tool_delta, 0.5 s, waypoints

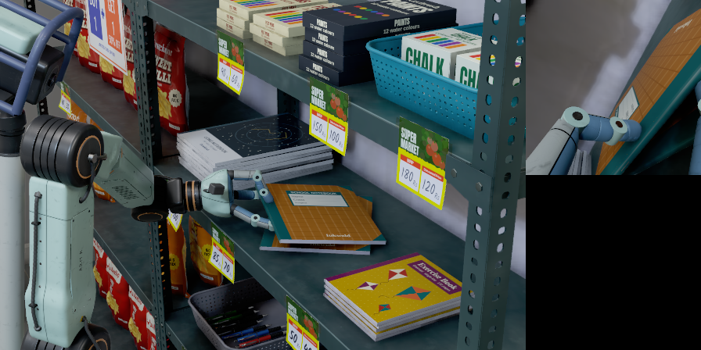R 18 692 1549, 100 -6 2, 6 100 0, 111, tips 0 21 120, 71 46 145, -72 45 145. Camera 763, -1 39 92, 100 2 0

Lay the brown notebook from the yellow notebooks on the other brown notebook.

R500503501495500501499t500498501i500498500m501500500
